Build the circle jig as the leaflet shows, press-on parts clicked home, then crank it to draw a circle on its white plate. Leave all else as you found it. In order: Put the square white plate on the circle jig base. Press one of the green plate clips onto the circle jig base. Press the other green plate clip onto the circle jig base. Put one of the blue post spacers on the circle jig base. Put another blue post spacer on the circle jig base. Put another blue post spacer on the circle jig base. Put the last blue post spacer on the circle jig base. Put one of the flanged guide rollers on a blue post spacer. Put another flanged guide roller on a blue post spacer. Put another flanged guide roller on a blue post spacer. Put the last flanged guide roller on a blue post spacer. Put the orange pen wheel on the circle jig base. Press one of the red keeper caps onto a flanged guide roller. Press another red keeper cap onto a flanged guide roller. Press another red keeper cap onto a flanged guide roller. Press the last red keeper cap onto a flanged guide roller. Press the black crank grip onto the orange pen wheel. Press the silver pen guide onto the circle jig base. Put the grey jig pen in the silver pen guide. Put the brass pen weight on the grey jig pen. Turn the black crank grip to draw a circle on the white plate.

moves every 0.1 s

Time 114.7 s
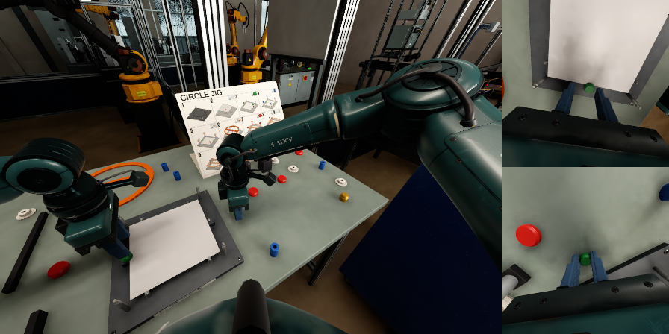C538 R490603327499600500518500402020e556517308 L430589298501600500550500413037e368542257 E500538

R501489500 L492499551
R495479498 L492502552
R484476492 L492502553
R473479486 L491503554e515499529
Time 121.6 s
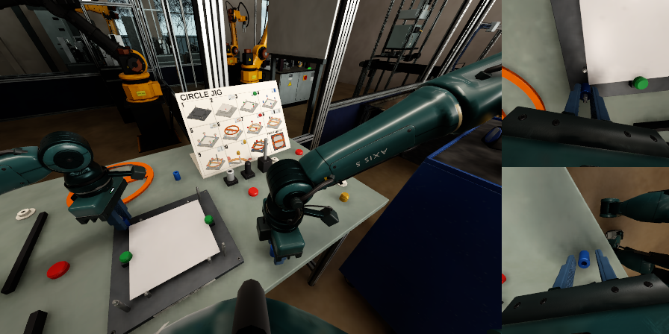C538 R513599298499600500518501402037e578505300 L418596313501600500518500402019e368544257 E500538

L500506500
L500502500
hold
hold
L500500500500500500500
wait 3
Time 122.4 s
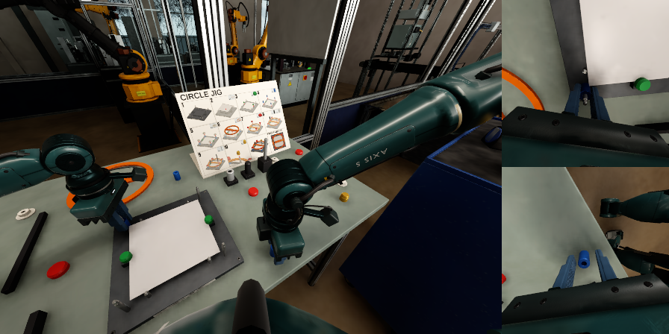C538 R513599298499600500518501402037e578505300 L418597313501600500518500402019e368544257 E500538

R500500500500499500463 L500500500500500500518
hold
hold
hold
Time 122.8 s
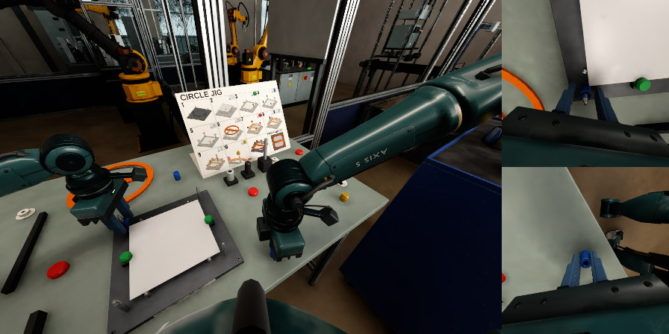C538 R513599298499600500519501402019e578505300 L418597313501600500518500402037e368544257 E500538

hold
hold
R500496500 L500496500
R500486500500501500500 L499487500
R495477500 L500475501
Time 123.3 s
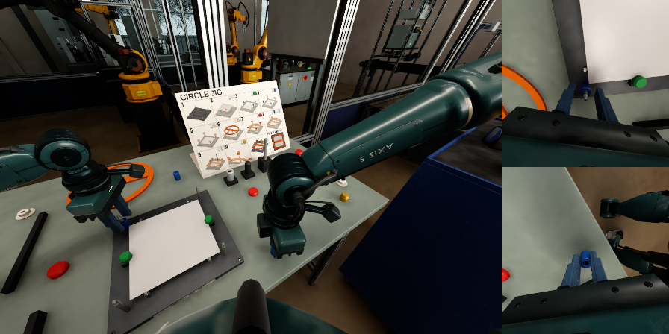C538 R513595298499600500518501402018e579504299 L417593313501600500518500402037e368544257 E500538

R484473499500503500500 L501464503500499500500
R472474498500505500500 L506463509
R462478497500506500500 L515475522500498500500
R458481497500507500500e462489501 L522491533499496501500
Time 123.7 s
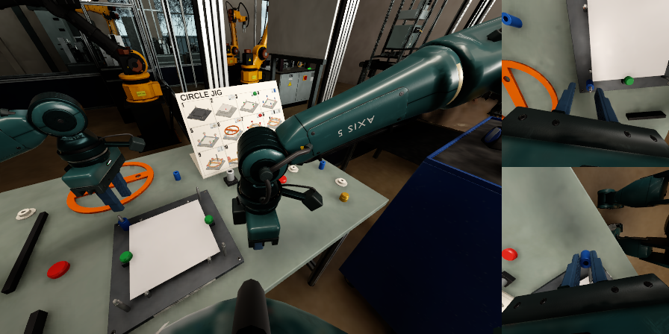C538 R500584297499600501511501401018e571499298 L422580320501600500521500402037e371541264 E500538

R458483497500507500500e462490499 L524504539499496501500
R464485497500506500500e468494499 L521511541500496500500
R472489497500505501500e477496499 L516514543501496500500
R483493499500503501500 L511515545501496500500
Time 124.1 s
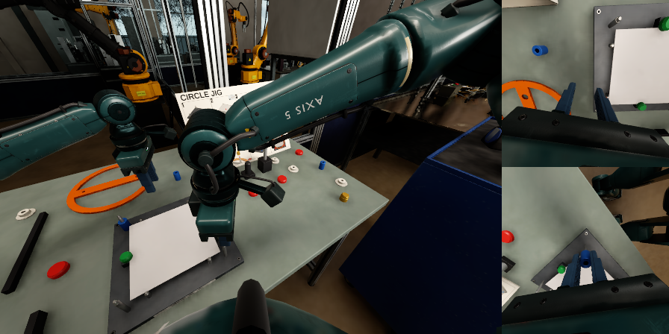C538 R486579296499600500502501400018e557496298 L430585338500600500527500404037e381543281 E500538

R493497500 L507515546500496500500
L505514546501496500500e526501527
L504513545501496500500
R500500500 L503511539501497500500
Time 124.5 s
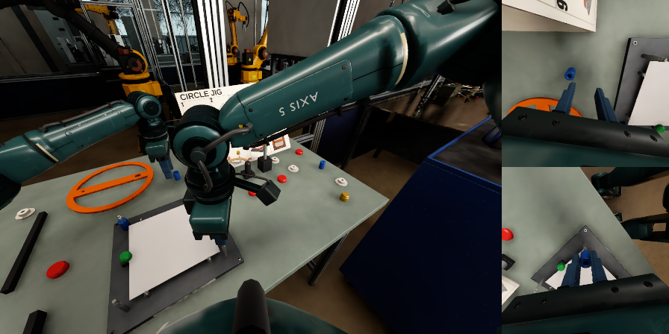C538 R485578296499600500502501400018e555496297 L432590358500600499533499405037e392544293 E500538

L502510530501497500500
L501507519
L500503509
hold
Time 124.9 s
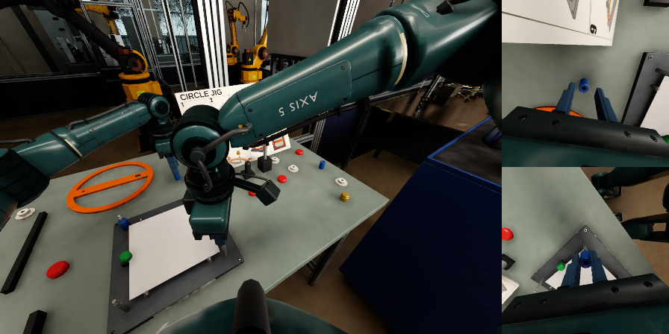C538 R485578296499600500502501400018e555496297 L433592365500600499535499406037e399544299 E500538

hold
R500506500 L498509500
R500512501 L498517501
R500513501 L498519500
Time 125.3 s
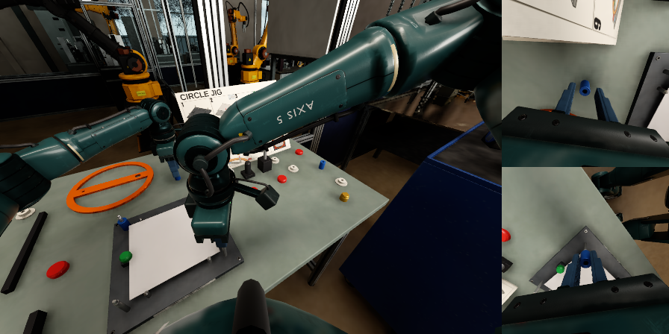C538 R485581296499600500502500400018e555497298 L432597365500600500535500406037e399546298 E500538

R500511500 L499515500
R500513500 L500508500
R500517500
R500522500
